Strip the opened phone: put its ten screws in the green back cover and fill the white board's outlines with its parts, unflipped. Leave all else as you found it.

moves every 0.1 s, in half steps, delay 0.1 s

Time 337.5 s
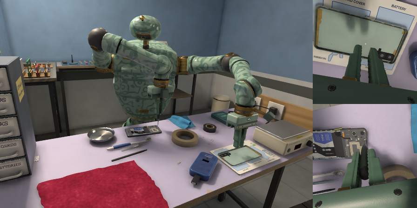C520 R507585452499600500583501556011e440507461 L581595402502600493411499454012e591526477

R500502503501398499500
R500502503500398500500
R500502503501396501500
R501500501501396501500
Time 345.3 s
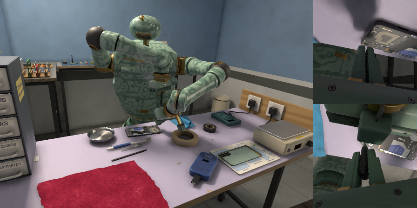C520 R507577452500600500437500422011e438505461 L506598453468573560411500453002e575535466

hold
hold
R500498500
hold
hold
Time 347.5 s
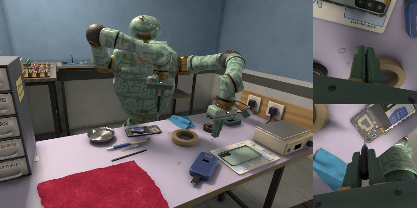C520 R506576452500600500402500519011e437503463 L564592413495600507412498453002e590522477

R496506498500614497500 L579528453479500489500
R494506500500614497500 L566544459485500492500
R494506500499616499500 L545546470
R496506498499616499500e503490506 L528536483
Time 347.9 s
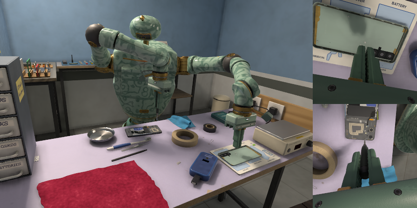C520 R506577451500600500451500587011e437503462 L581597402502600491411498454002e593527477

R496506498499616499500 L512520492
R494506500499614499500
R494506500499614499500
R496506498499616499500
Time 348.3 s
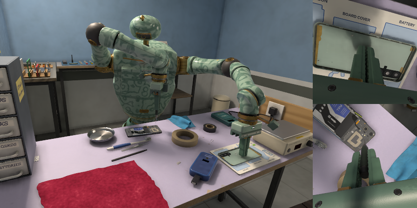C520 R505579451500600500535500593011e437501463 L585603399503599489411498454002e592531476

R497506500499616499500
R497506500499614499500
R496506498499614499500
R494506500500616500500e504490507
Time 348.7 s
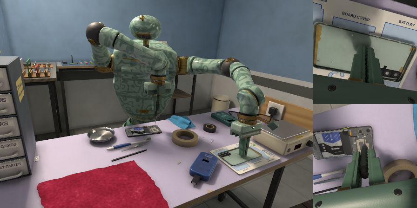C520 R504581450500600500594500533011e437501463 L585603399503599489411498454002e592531476

R496504501500616500500
R499502501499614499500
R497502500499614499500
R496502501499614499500
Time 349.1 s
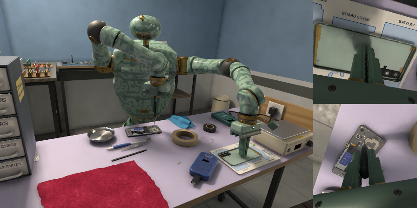C520 R503582450500600500586500449011e438499465 L585603399503599489411498454002e592531476

R497502503499614499500
R497502503499608499500e509484513
R499502501499586499500
R499500501500560500500
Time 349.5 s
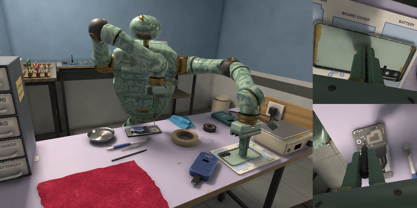C520 R503583450500600500518500402011e440496467 L585603399503599489411498454002e592531476

R499498501500532500500
hold
R499498501500502500500
hold
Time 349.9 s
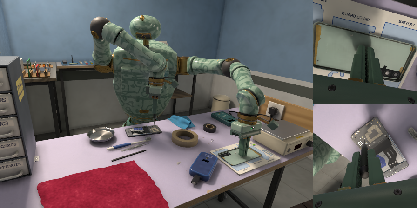C520 R503583450500600500490500401011e441495468 L585603399503599489411498454002e592531476

L500498503500500500510
hold
hold
hold
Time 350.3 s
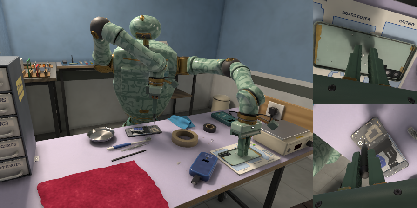C520 R502583450500600500489500401011e440495468 L585602400503599490411498454012e592531476

R501500501
hold
L500498500
R499498501 L500492500
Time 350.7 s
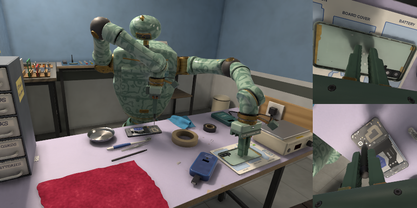C520 R503583450500600500490500401011e441495468 L585602400503599490411498454012e592531476

L499482501
L499466501
L500458503
L499468501
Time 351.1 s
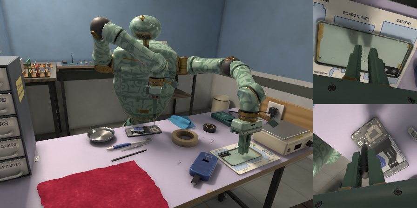C520 R503583450500600500490500401011e441495468 L585599400503599490411498454012e592529476

hold
L500498500
hold
hold
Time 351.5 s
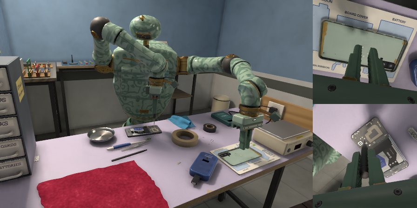C520 R503583450500600500490500401011e441495468 L585595399503599490411498454012e592527477

R500502503
R500506500
R500506500
R499504501
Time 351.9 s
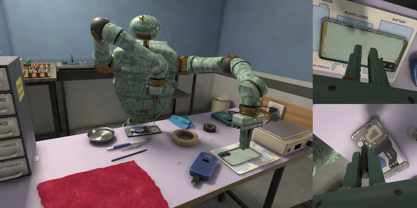C520 R503584450500600500490500401011e441496468 L585595400503599490411498454012e592527477

R500502503
hold
hold
R499498501
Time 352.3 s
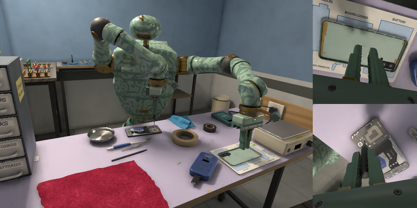C520 R503584450500600500489500401011e441496468 L585595400503599490411498454012e592527477

R499494501
hold
R501498501
R501502501
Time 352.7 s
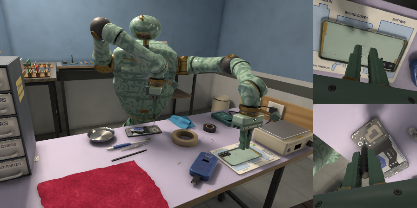C520 R503584450500600500490500401011e441495468 L585595400503599490411498454012e592527477

R499504501
R499502501
hold
hold
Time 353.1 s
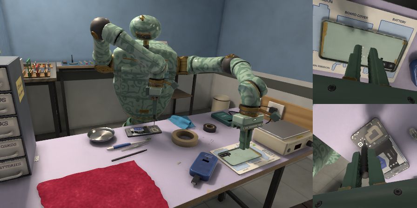C520 R503584450500600500490500401011e441496468 L585595400503599490411498454012e592527477

R499502501500484500500
R499502501500464500500
R500502500501444501500
R500502500501426501500
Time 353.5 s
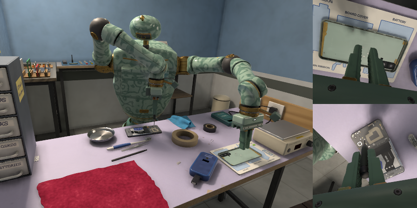C520 R503584450500600500508500400011e440496467 L585595400503599490411498454012e592527477

R500502500501410501500
R501502501500398500500
R501502501500394500500
R501500501501394501500
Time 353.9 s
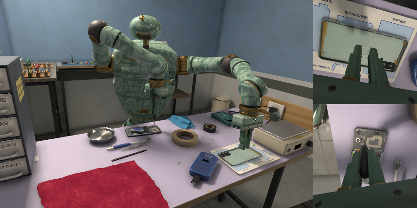C520 R503584450500600500570500428011e439499465 L585595400503599490411498454012e592527477

R503500500501392501500
R503500500500392500500
R501500501501394499500
R501500501501394501500
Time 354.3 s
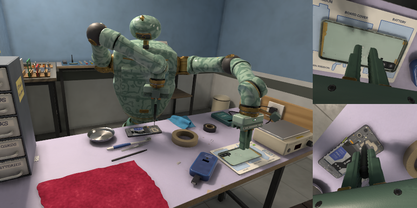C520 R503584450500600500600500501011e438501463 L585595400503599490411498454012e592527477

R501500501501392501500
R501500501500392500500
R501500501501394499500
R501500501501394501500
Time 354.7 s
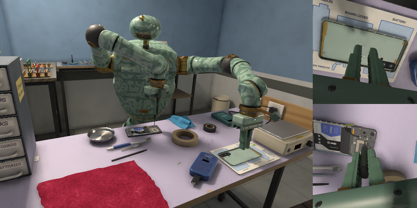C520 R503584450500600500568500573011e437503462 L585595400503599490411498454012e592527477

R501500501501394501500
R500500503501394499500e499502499
R500500503501394499500
R500500503500394500500
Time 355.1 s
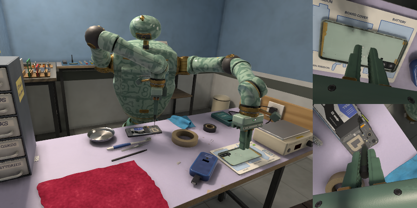C520 R503584450500600500495500600011e437504461 L585595400503599490411498454012e592527477

R500500503501394501500
R500500503501394501500
R500500503501394501500
R500500503503394500500
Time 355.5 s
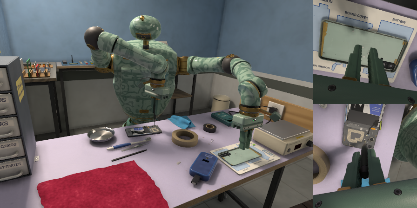C520 R503584451500600499424500565011e436505461 L585595399503599490411498454012e592527477

R499500501503392500500
R499500501501394501500
R499500501501394501500
R499500501501394501500
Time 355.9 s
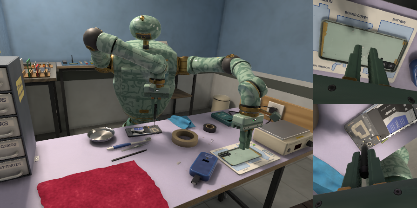C520 R503584451500600500400500490011e435507460 L585595400503599490411498454012e592527477

R499500501500394500500
R499500501500400500500
R499500501501438501500
R499500501501478501500
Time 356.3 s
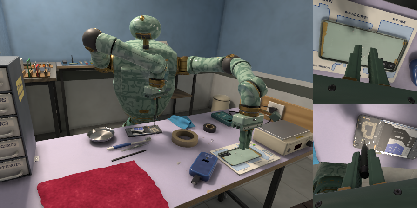C520 R503584451500600500433500426011e434507460 L585595400503599490411498454012e592527477

hold
hold
R499494501500502500500
R500490503500504500500
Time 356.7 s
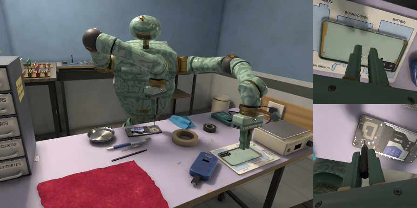C520 R503584451500600500436500423011e434507460 L585595400503599490411498454012e592527477

R500490503500514500500
R500492503500530500500e501486507
R501492501499566499500e501486507
R501494501499598499500
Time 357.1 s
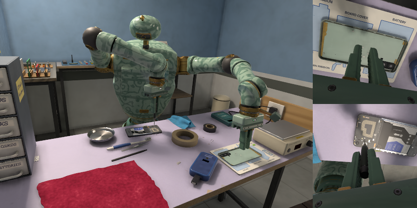C520 R503582451500600500423500436011e435506460 L585595399503599490411498454012e592527477

R501496501499612499500
R501498501499616499500
R501498501499616499500
R501498501499616499500
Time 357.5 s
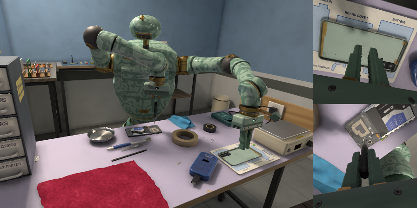C520 R503582451500600500401500515011e435505461 L585595400503599490411498454012e592527477

R500500500499616499500
R500500500499616499500
R500498500499614499500e504488507
R500498500499614499500
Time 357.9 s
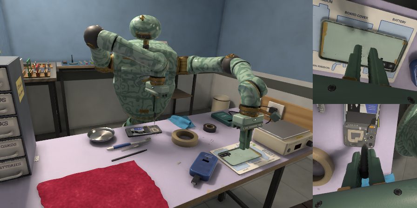C520 R503582451500600500448500586011e436504461 L585595399503599490411498454012e592527477

R500498500499616499500
R500500500499616499500
R500500500499616499500
R500498500499616499500
